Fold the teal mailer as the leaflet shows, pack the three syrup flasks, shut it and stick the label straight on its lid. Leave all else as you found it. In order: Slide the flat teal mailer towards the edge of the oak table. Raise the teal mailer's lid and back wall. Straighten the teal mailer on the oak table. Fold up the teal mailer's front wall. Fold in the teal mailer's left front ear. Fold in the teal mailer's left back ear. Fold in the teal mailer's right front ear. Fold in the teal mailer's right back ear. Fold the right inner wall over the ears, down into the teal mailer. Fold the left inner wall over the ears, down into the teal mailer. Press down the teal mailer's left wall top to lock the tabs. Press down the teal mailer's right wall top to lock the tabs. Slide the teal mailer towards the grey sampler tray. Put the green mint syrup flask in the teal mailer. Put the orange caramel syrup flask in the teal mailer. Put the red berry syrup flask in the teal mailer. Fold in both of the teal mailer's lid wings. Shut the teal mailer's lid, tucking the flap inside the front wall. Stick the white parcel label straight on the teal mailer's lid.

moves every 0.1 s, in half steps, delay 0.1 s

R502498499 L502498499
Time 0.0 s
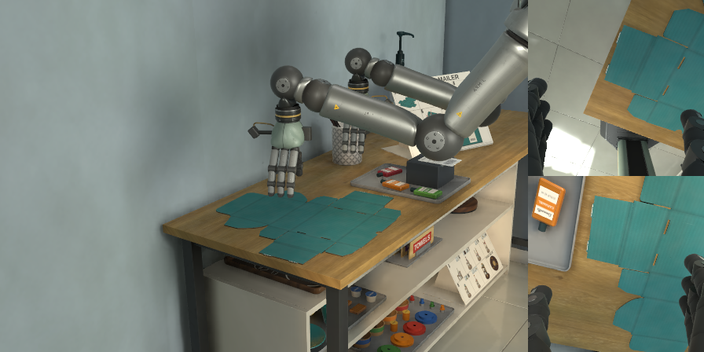C518 R565630722501600500467500405126t500425645i523574647m500574647r477574647e643602689 L511625626501600501532499595126t500576645i523426647m500426647r477426647e589591587

B500504495
B500515483
B501531466
B502544451
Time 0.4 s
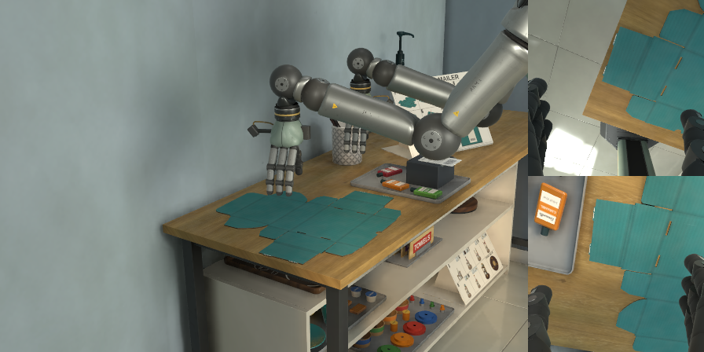C518 R569631723501600499463500407126t500425645i523574647m500574647r477574647e645602685 L510625629500600500537500593126t500576645i523426647m500426647r477426647e585591586

B502553441
B503557437
B503558435
B503552440
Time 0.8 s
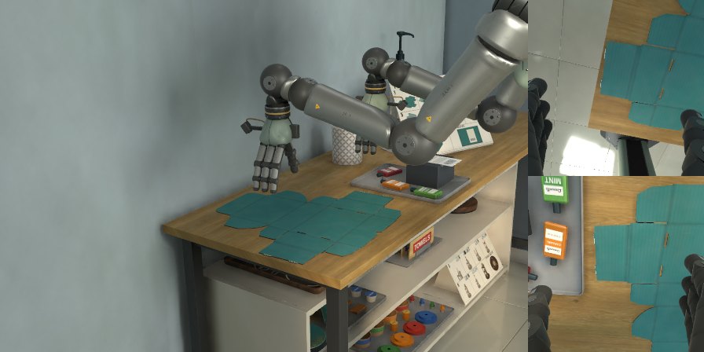C518 R579630717501600500446500416126t500425645i523574647m500574647r477574647e648602667 L504625636501600501554499584126t500576645i523426647m500426647r477426647e570591581

B502543451
B501532464
B501517480
hold
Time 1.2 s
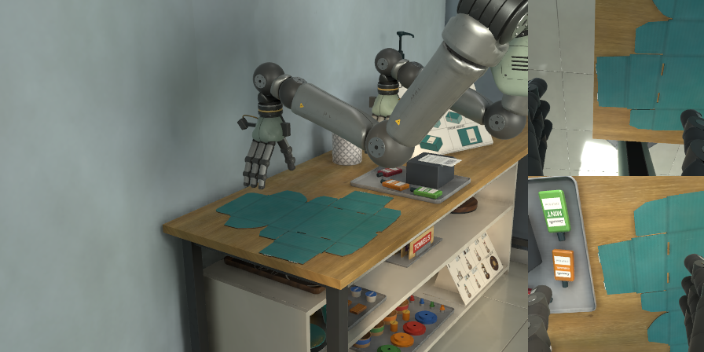C518 R585630713501600500437501423126t500425645i523574647m500574647r477574647e648602656 L501625641501600501563499578126t500576645i523426647m500426647r477426647e561591579

hold
hold
hold
hold
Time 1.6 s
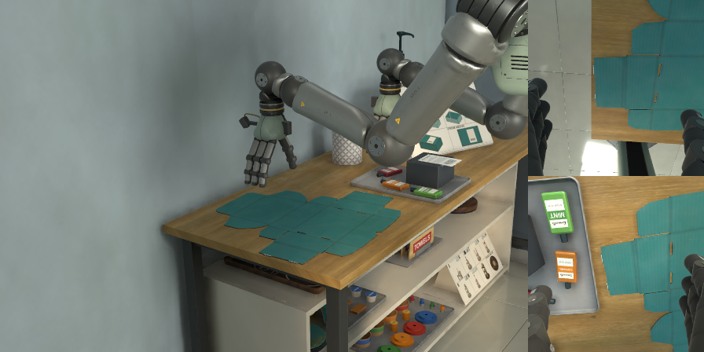C518 R586631715501600499437500423126t500425645i523574647m500574647r477574647e648602656 L502625643501600500563499578126t500576645i523426647m500426647r477426647e562591579

hold
hold
hold
hold
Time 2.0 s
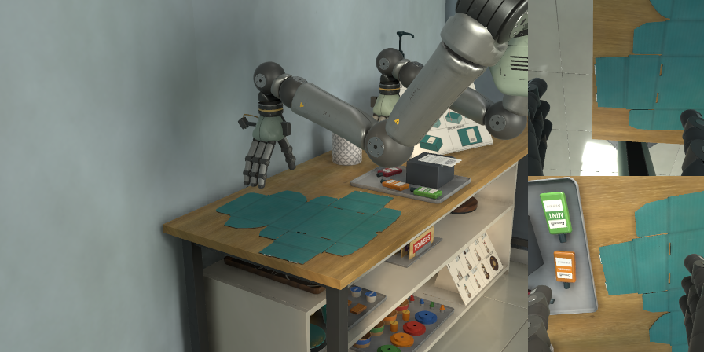C518 R586630714501600500437500423126t500425645i523574647m500574647r477574647e648602656 L501625642501600500563499578126t500576645i523426647m500426647r477426647e561591579

R502504499 L502502499
R501516497e497516503 L501516497e497516503
R501532497e497534503 L501534497e497534503
R502542499e497542503 L501544497e499542503
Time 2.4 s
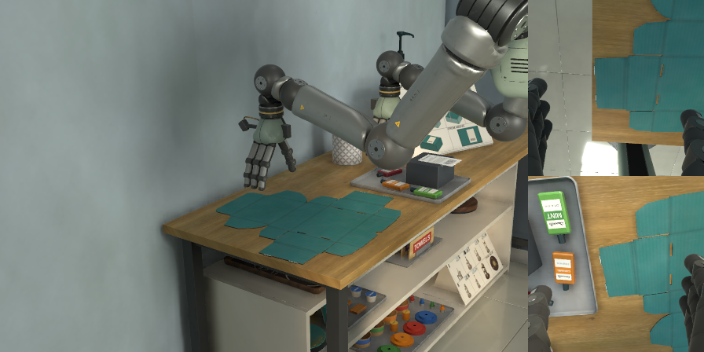C518 R586635714501600500437500423126t500425645i523574647m500574647r477574647e648605656 L502629642501600500563499578126t500576645i523426647m500426647r477426647e562595579

R500542500e499540503 L502542499e499538503
R502536499e497538503 L502536499e497538503
R504522498e495528502 L502520499e495526504
hold
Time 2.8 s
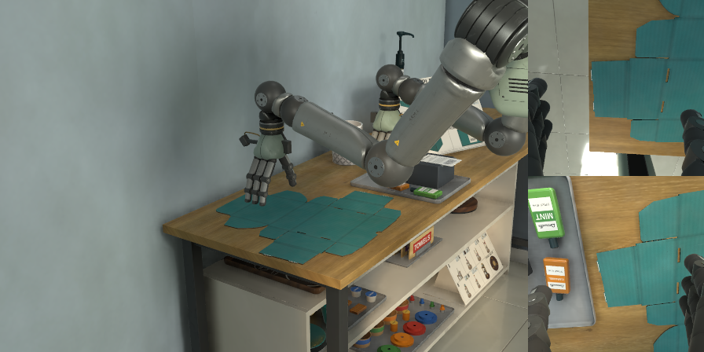C518 R586643714501600500437500423126t500425645i523574647m500574647r477574647e648614656 L502637642501600500563499578126t500576645i523426647m500426647r477426647e561603579

hold
hold
hold
hold
L499498498
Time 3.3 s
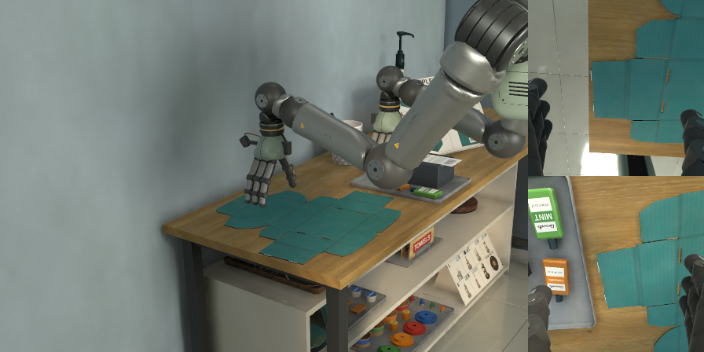C518 R586643714501600500437500423126t500425645i523574647m500574647r477574647e648614656 L502637642501600500563499578126t500576645i523426647m500426647r477426647e561603579

L492492501501508506500
R501498497 L477482508501520517500
L460468518500534530500
L445454529499548542500
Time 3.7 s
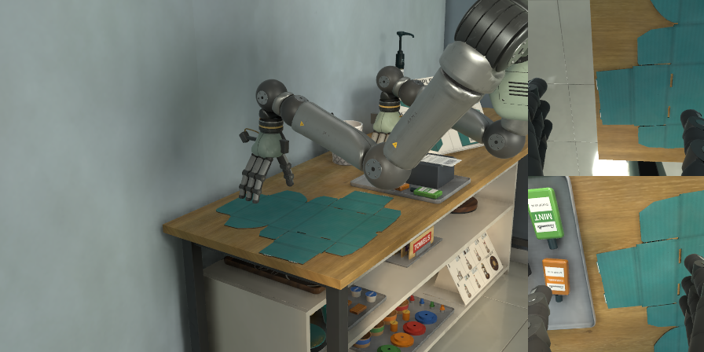C518 R586643714501600500437500423126t500425645i523574647m500574647r477574647e648614656 L496634645488599501573508567126t500576645i523426647m500426647r477426647e559603578

L438440543496564550500
L441426559491580559500
L454418575487592565500
L477418587481606570500
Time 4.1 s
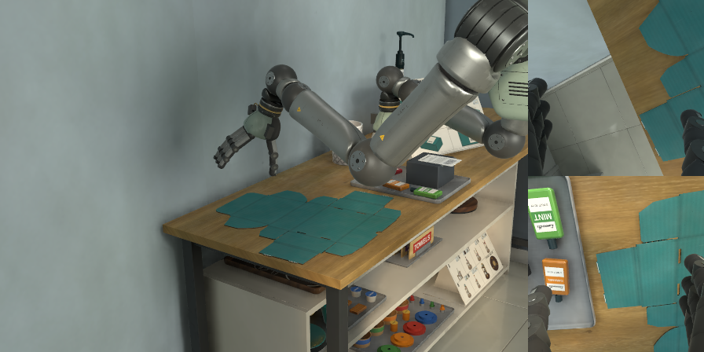C518 R586643714501600500437500423126t500425645i523574647m500574647r477574647e648614656 L482618658451586514587547516126t500576645i523426647m500426647r477426647e550598573

L510430592473614569500e446470462
L536454591471612563500e444462461
L545484578480594548500e445458465
L543504564494574531500e448454466
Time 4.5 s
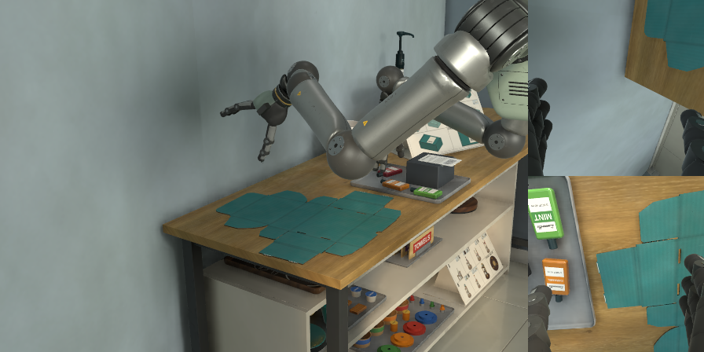C518 R586643714501600500437500423126t500425645i523574647m500574647r477574647e648614656 L487607678439564546541576449126t500576645i523426647m500426647r477426647e537590565

L534520548502558514500e450450470
L526534530502548505500e452444471
L520544506499542498500e457444471
R502498499 L515552485496538491500e459444468
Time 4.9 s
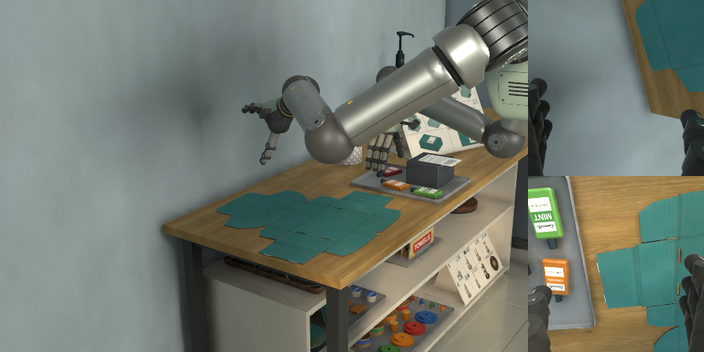C518 R586643714501600500437500423126t500425645i523574647m500574647r477574647e648614656 L494616686459561568511577438126t500576645i523426647m500426647r477426647e527579558

L510556467494532487500e467450469
L504556455491526484500e471450469
L500550445490522483500e475452474
L495546439488518483500e480458474
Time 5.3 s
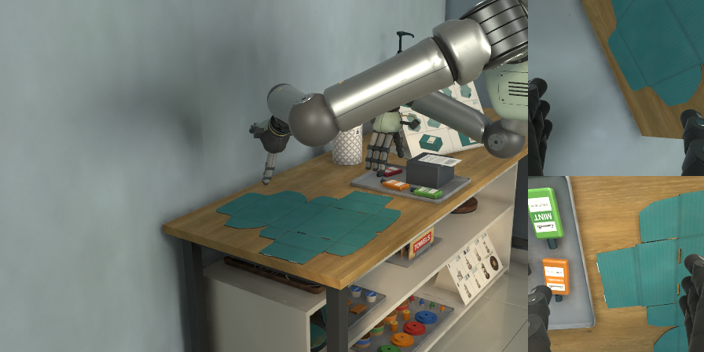C518 R586643714501600500437500423126t500425645i523574647m500574647r477574647e648614656 L495627677477568570507573432126t500576645i523426647m500426647r477426647e520568551

L497538443489512485500e486466478
L496530447492508486500e488472483
L497520458493506488500e493480488
L500514470494504492500e496488495
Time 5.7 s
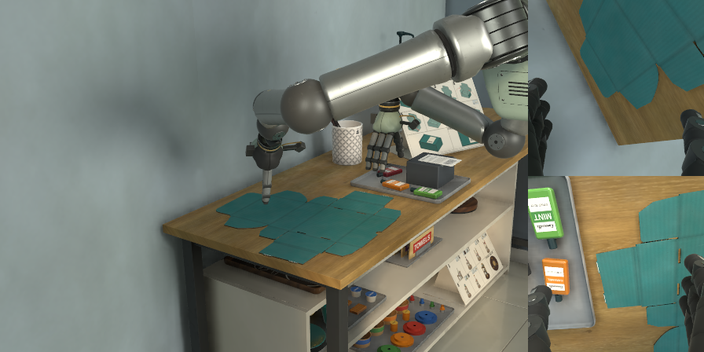C518 R586643714501600500437500423126t500425645i523574647m500574647r477574647e648614656 L494634666489574566509567426126t500576645i523426647m500426647r477426647e518562545

L502506484498502495500e496490502
Le500500504
hold
L502498499
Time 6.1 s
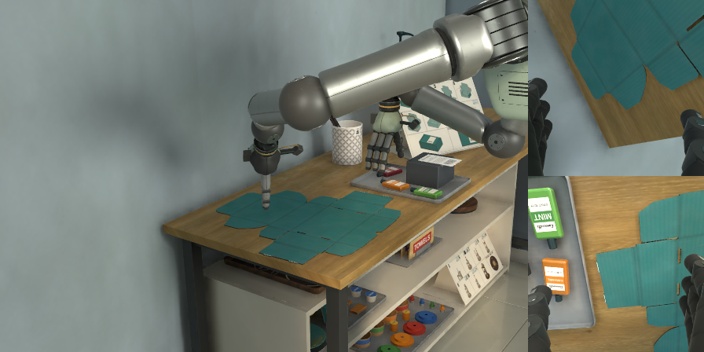C518 R586643714501600500437500423126t500425645i523574647m500574647r477574647e648614656 L494635664492575566510566426126t500576645i523426647m500426647r477426647e517561545

hold
hold
hold
L504496498
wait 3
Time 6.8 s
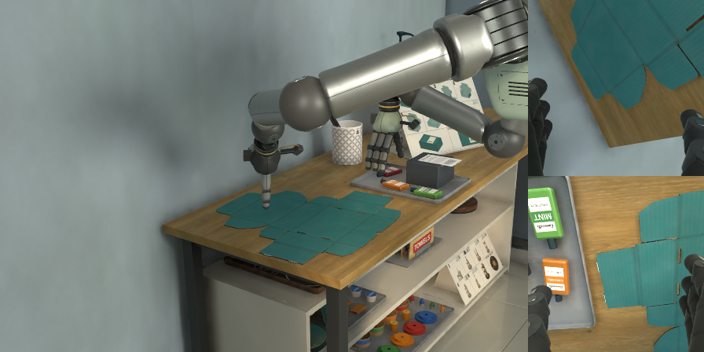C518 R586643714501600500437500423126t500425645i523574647m500574647r477574647e648614656 L494635663492575565510566426126t500576645i523426647m500426647r477426647e517561544

R500498500
R495494504503502501500
R483490512508504503500 L504498500
R471484519514506507500
R460478524517508510500
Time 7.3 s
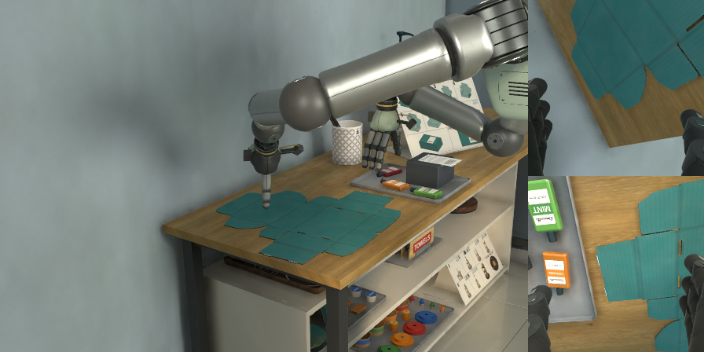C518 R582641717499600506434503425126t500425645i523574647m500574647r477574647e648613658 L494635663492575565510566426126t500576645i523426647m500426647r477426647e517561544

R449470529522510514500 L502498499
R438462534525512517500
R428456534529512522500
R419450534529514526500
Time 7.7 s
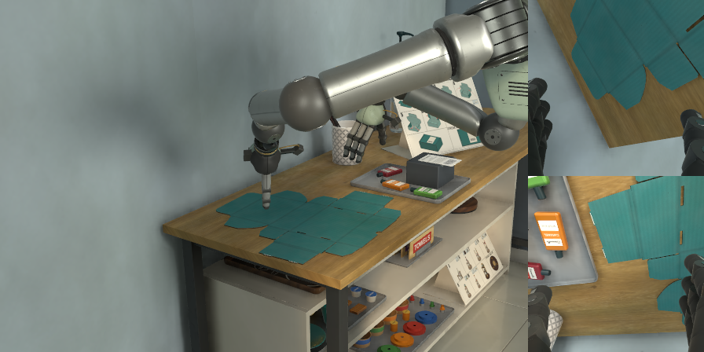C518 R568633724488596525428508432126t500425645i523574647m500574647r477574647e647610666 L494635663492575565510566426126t500576645i523426647m500426647r477426647e517561544

R413444530529514531500
R406440524527512536500
R402438515525508541500e488470547
R402438506520506546500e492466552
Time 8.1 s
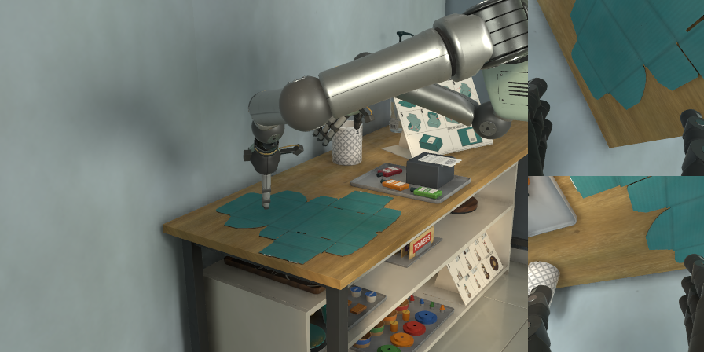C518 R546621731468583546420502440126t500425645i523574647m500574647r477574647e645604677 L494635663492575566510566426126t500576645i523426647m500426647r477426647e517561544

R406444495514502546500e496464554
R410450489508500547500e498460555
R419460481500496546500e500458555
R430472476494492542500e505454555
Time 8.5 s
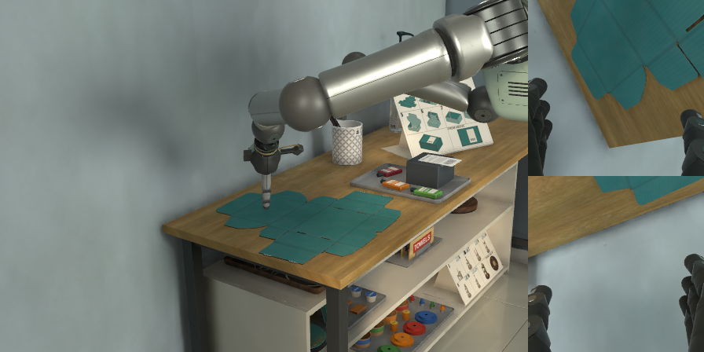C518 R526610729444565552422479441126t500425645i523574647m500574647r477574647e645596689 L494635663492575565510566426126t500576645i523426647m500426647r477426647e517561544

R442488473486490539500e506452554
R457500473480490533500e509450551
R474514476475490527500e512452547
R489526481469490520500e514450546
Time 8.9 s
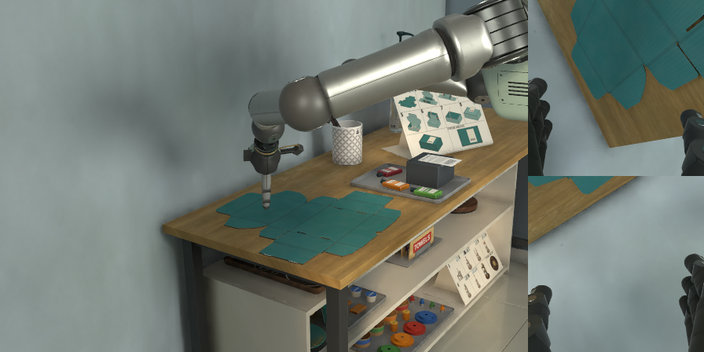C518 R515610723426554540434453441126t500425645i523574647m500574647r477574647e647585700 L494635663492575566510566426126t500576645i523426647m500426647r477426647e517561544

R506538489464492514500e514450542
R518542496461496506500e515450539
R529546502461498500500e515452535
R541546508460500498500e517458529
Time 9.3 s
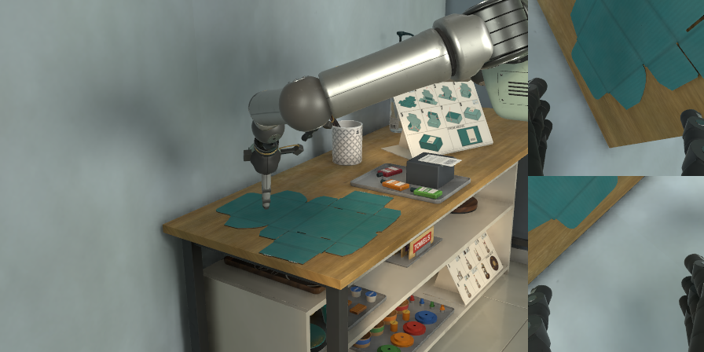C518 R518621722422559520439433457126t500425645i523574647m500574647r477574647e651575709 L494635663492575565510566425126t500576645i523426647m500426647r477426647e517561544

R548544514461504495500e518458527
R553542516464508492500e514462522
R554538518465510489500e513466519
R552534519467510489500e511470515
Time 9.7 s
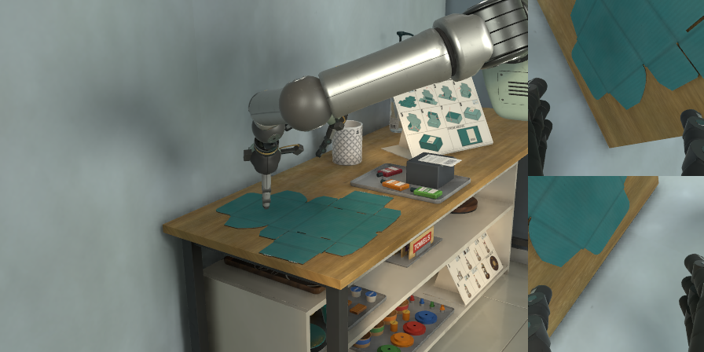C518 R528629725426566509434429478126t500425645i523574647m500574647r477574647e657566714 L494635664492575565510566426126t500576645i523426647m500426647r477426647e517561544

R547526518472510491500e510474513
R544522516476508491500e509478509
R536516512482508493500e505484507
R528510509487506495500e502486505
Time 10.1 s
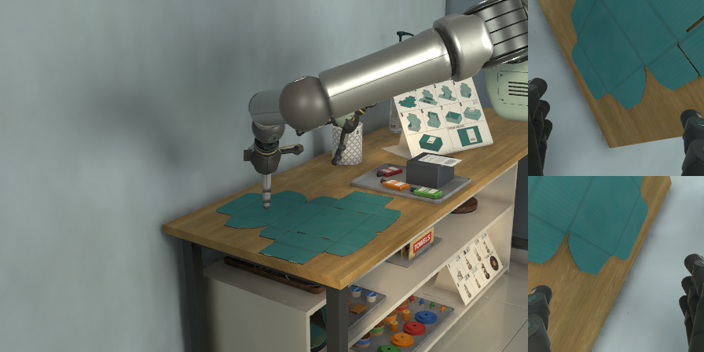C518 R538635729430572501428430496126t500425645i523574647m500574647r477574647e660561717 L494635664492575565510566425126t500576645i523426647m500426647r477426647e517561544

R518506505491504495500
R509502500
hold
R501498497
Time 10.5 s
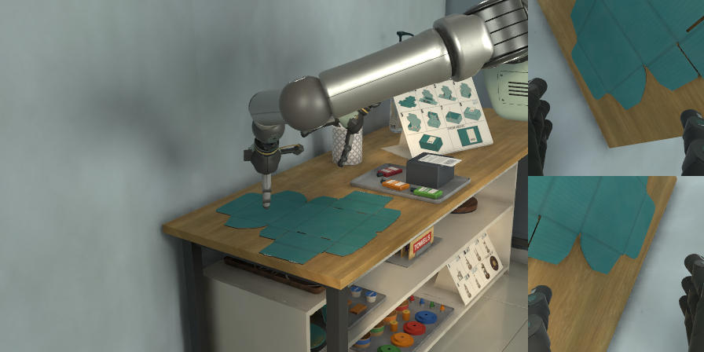C518 R540636730432573500427432500126t500425645i523574647m500574647r477574647e661560717 L494635664492575565510566425126t500576645i523426647m500426647r477426647e517561544

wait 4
R503496497
hold
hold
R502502499 L502504499
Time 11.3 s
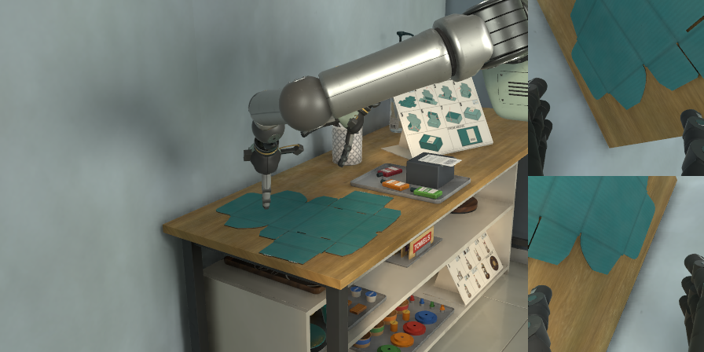C518 R540635730432573500427432500126t500425645i523574647m500574647r477574647e661560718 L494635664492575565510566425126t500576645i523426647m500426647r477426647e517561544

R500532500t500504500i500496500m500496500r500496500 L500532500t500496500i500504500m500504500r500504500
R501566502t500507500i500493500m500493500r500493500 L501564502t500493500i500508500m500508500r500508500
R501582502t500510500i500490500m500490500r500490500 L499580503t500490500i500510500m500510500r500510500
R502578504501502502500t500510500i500490500m500490500r500490500 L499578503501498502500t500489500i500510500m500510500r500510500
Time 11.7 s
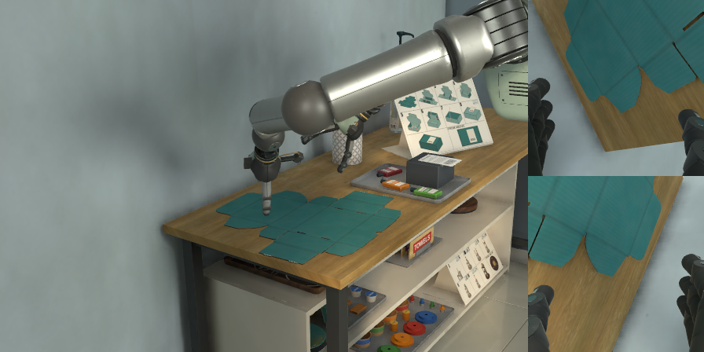C518 R540645730432573499427432500121t500430645i523568647m500568647r477568647e658566715 L494645664492575565510566425121t500571645i523432647m500432647r477432647e520567547

R504568500t500509500i500490500m500490500r500490500 L503566501t500491500i500510500m500510500r500510500e514528527
R505554498t500507500i500491500m500491500r500491500 L504552498t500492500i500504500m500504500r500504500
R505538496t500506500i500496500m500496500r500496500 L505538496t500494500i500504500m500504500r500504500
R502528495500498500500i500501500m500501500r500501500 L505530496500502500500i500499500m500499500r500499500
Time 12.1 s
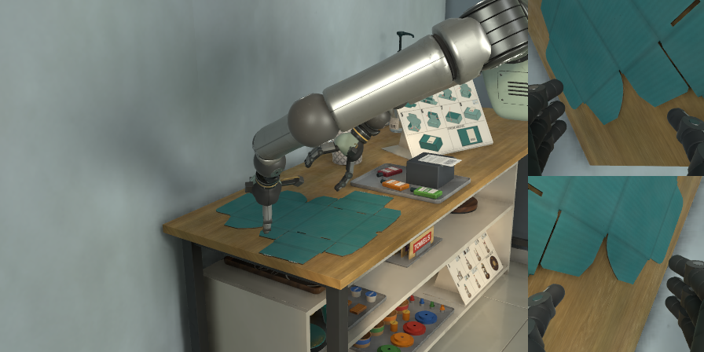C518 R540660730432573500427432500099t500440646i523556647m500556647r477556647e655572711 L494659664491575565510566426101t500560646i523441647m500441647r477441647e522572551

R503522497t500501500i500497500m500497500r500497500 L504520498t500500501i500504500m500504500r500504500
R504518498t500497499i500500499m500500499r500500499 L503518497t500504499i500501500m500501500r500501500
Rt500499499i500498499m500498499r500498499 L503510497t500501499i500504500m500504500r500504500
R503510497t500498499 Lt500501499i500501500m500501500r500501500
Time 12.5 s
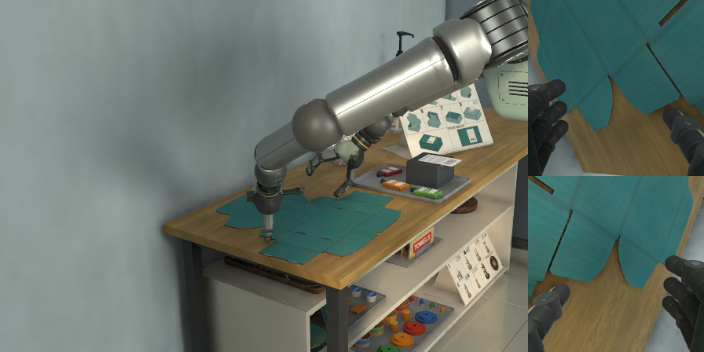C518 R541663730432573500427432500093t500445646i523555647m500555647r477555647e653574710 L495662664492575566509566426095t500556646i523444647m500444647r477444647e523573552

Rt500507500i500495501m500495501r500495501 Lt500494500i500505500m500505500r500505500
R501508497500500500500t500513500i500491501m500491501r500491501 Lt500485500i500509500m500509500r500509500
R501504497t500496499i500500501m500500501r500500501 L504504500i500509500m500509500r500509500
R508498492500498500500i500503500m500503500r500503500 L511500495500502500500t500506499i500498500m500498500r500498500
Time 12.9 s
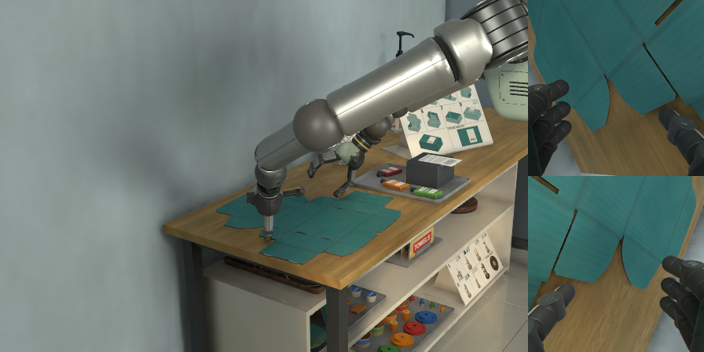C518 R541665730432574500426432500079t500453645i523550647m500550647r477550647e653574710 L495664664492576565509566425080t500548646i523450647m500450647r477450647e523574552

R518494486499494498500t500487499 L519494489498506501500
R526498475500492496500t500488499 L523496483497508499500
R528502470500490496500t500489499e510490509 L524500476496508500500
R529504466500488496500 L525502473496510500500t500507500
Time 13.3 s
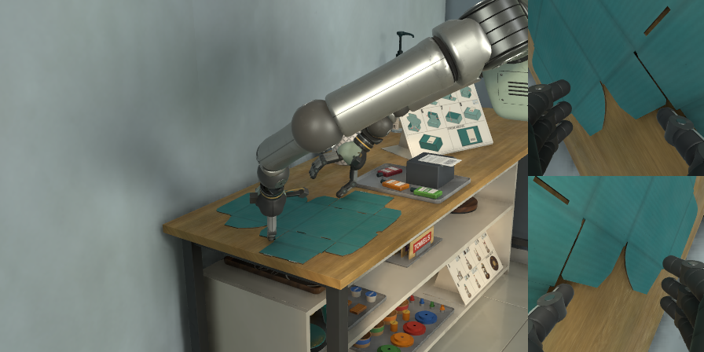C518 R544664726434575497425434496090t500447645i523554647m500554647r477554647e657572712 L498663662495576564506564424087t500552645i523447647m500447647r477447647e523573549

R529506461499488494500t500490499 L529504472495510498500
R536508453500486491500 L535504465493512499500t500507500
R545508443500482491500 L542506457491516500500t500507499
R552510434500480489500 L546508451491518500500t500508499e493486479
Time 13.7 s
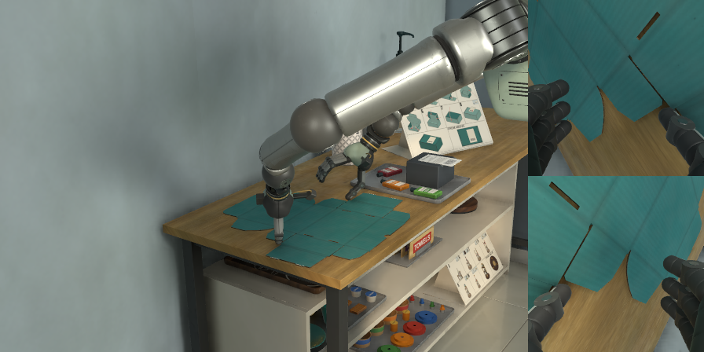C518 R550664718438578491423437488091t500445645i523554647m500554647r477554647e661570714 L505664655500579561499561421089t500553645i523446647m500446647r477446647e521571544

R554512430501480488500 L552508449489518500500
R556512429501478488500t500491499 L554510448489518500500t500509499
R556512429501478488500 L553510446488520499500
R553512433501480488500e511492504 L550510450491518500500
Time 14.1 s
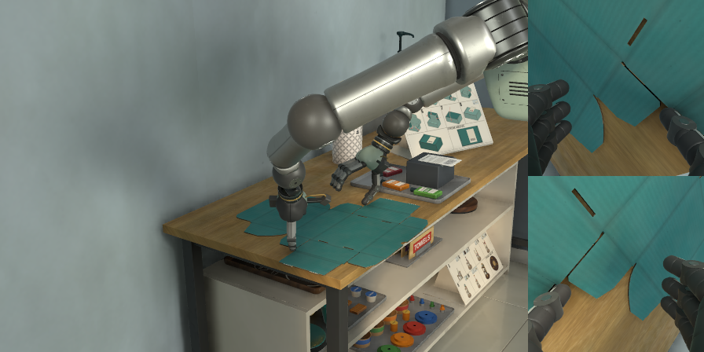C518 R561665704446583484421444474092t500445645i523554647m500554647r477554647e666568715 L515664645507584555488555417089t500554645i523446647m500446647r477446647e520568538

R549512437500482491500e509490505 L545510454491516500500t500509498
R542512447499486494500e510498502 L541510458493512499500t500509498
R540512456499490494500 L534508463497506499500
R534512463 L528508468
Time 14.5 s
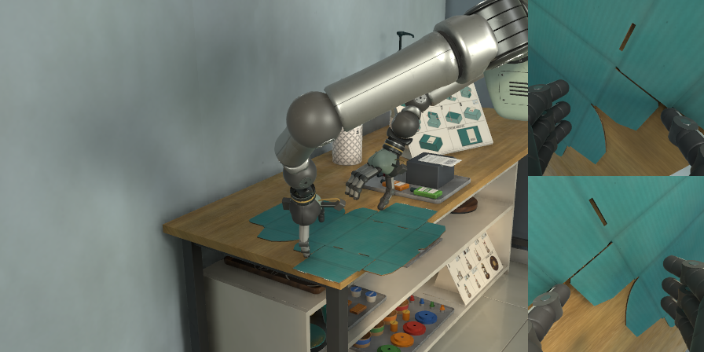C518 R569665693454586480422449464092t500444645i523554647m500554647r477554647e668566716 L524665636512586549478550416091t500556645i523446647m500446647r477446647e520566533

R528508470 L521506473t500508499
R516496482 L511494486499500498500
R503480497 L499478498
R496452506 L492452506t500503500
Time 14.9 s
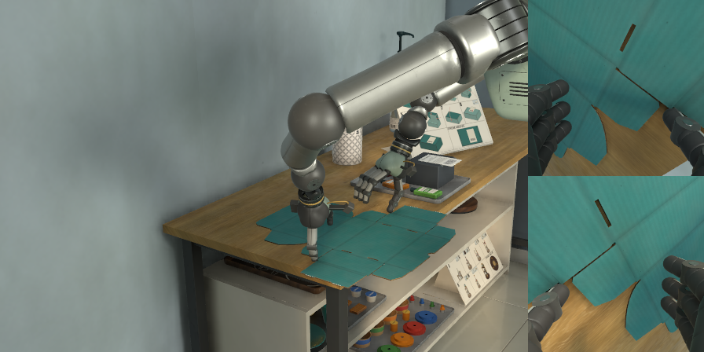C518 R573665688456587479422451462097t500440645i523554647m500554647r477554647e671566717 L527664632512587548478550416096t500561644i523446647m500446647r477446647e520565530

R494434507t500503500 L494434507t500496501e489466496
R498452501t500506501 L499452503t500494501
Rt500507501 Lt500494501
R502498499 L500498500
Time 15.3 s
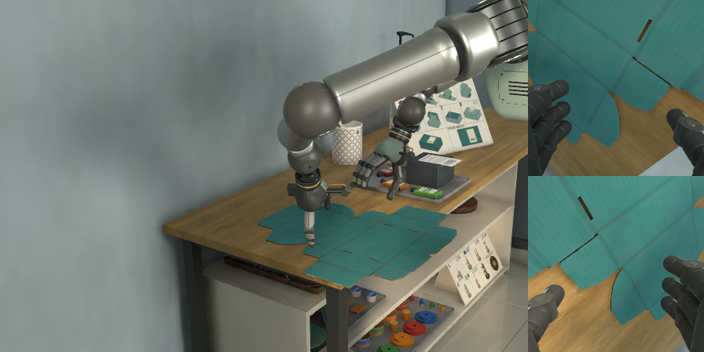C518 R572655689455587479422450463096t500440645i523554647m500554647r477554647e672562718 L526654633513587548478550416094t500559645i523446647m500446647r477446647e519560529

Rt500503500
hold
hold
R524504455503494497500t500502500i500498500m500498500r500498500 L479504503509482476500t500504500i500495500m500495500r500495500
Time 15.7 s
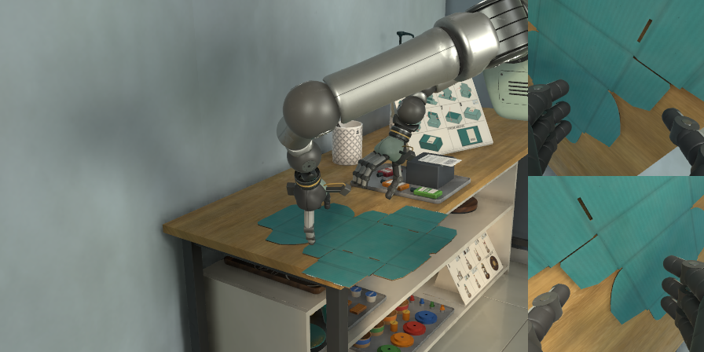C518 R572655689455587478422450463092t500444645i523554647m500554647r477554647e672562718 L526654634513587548478550416092t500556645i523446647m500446647r477446647e519560529

R546508412504488494500t500506500i500494500m500494500r500494500 L454508509517462453500t500507500i500492500m500492500r500492500
R556510394504484494500t500509500i500491500m500491500r500491500e501510497 L442510508520456445500t500510500i500489500m500489500r500489500
R555510397504484494500t500511500i500489500m500489500r500489500 L445510509520456445500t500509501i500489500m500489500r500489500
R556510399506484493500i500489500m500489500r500489500 L448510512520456445500t500512500i500492500m500492500r500492500
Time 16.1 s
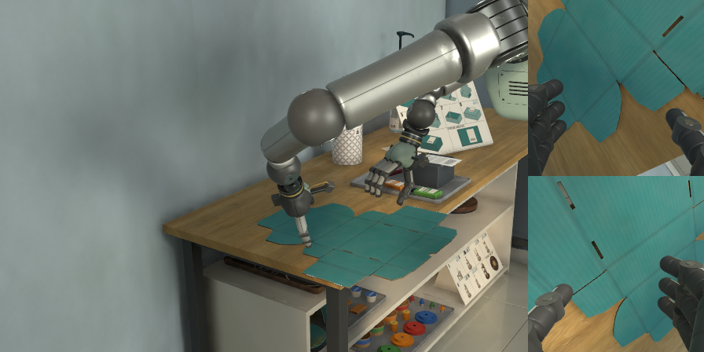C518 R581657672460589477424454455080t500450645i523548647m500548647r477548647e673564717 L516656636525574562518560422108t500563645i523437647m500437647r477437647e521567527

R557512396506486493500t500506500i500490500m500490500r500490500 L447510514520456447500t500510500i500491500m500491500r500491500
R556512399504486494500t500505500i500495500m500495500r500495500 L448510512520456447500
R555512401504484494500t500506500i500496500m500496500r500496500e470526487 L449510514520456447500t500504500
R548518415504486494500t500499500i500497500m500497500r500497500e468526486 L449510514520454447500t500502500i500499500m500499500r500499500
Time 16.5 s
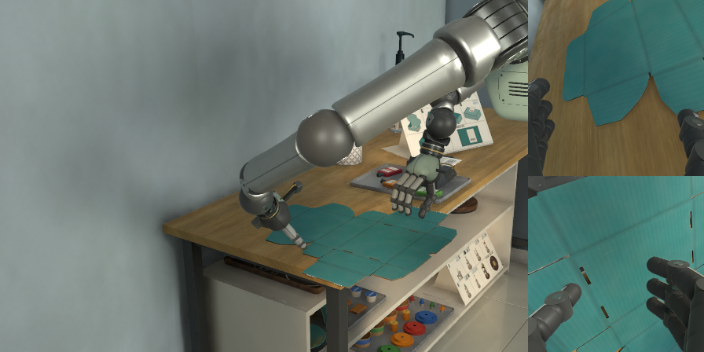C518 R593659649467591476427460445063t500457645i523538647m500538647r477538647e669570715 L504658639528552581565552444126t500574645i523426647m500426647r477426647e526577530

R533528437502490495500t500506499i500493499m500493499r500493499e475530483 L454514514519456448500
R520538465t500502500i500499500m500499500r500499500e488528483 L468534516516466458500
R507540490t500503500i500499500m500499500r500499500e500520489 L486548522512478473500
R501536502t500502500i500502500m500502500r500502500 L498536516507490486500
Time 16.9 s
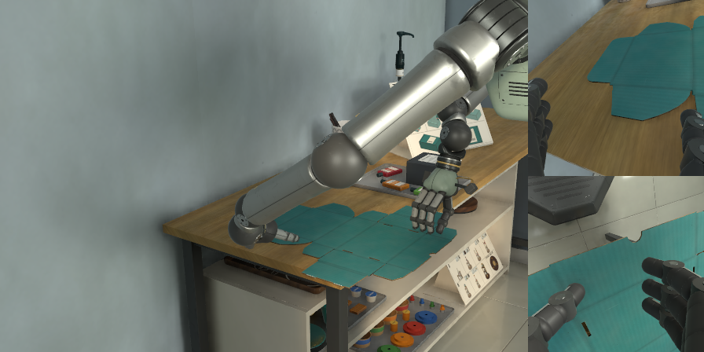C518 R599667638472593476429463440056t500461645i523534647m500534647r477534647e666576711 L495665644518531593592527473126t500576645i523426647m500426647r477426647e533589539

R501530502t500502500 L501512506
R501526502t500502500 L502500499500498500500
R500524500i500501500m500501500r500501500
R500516500
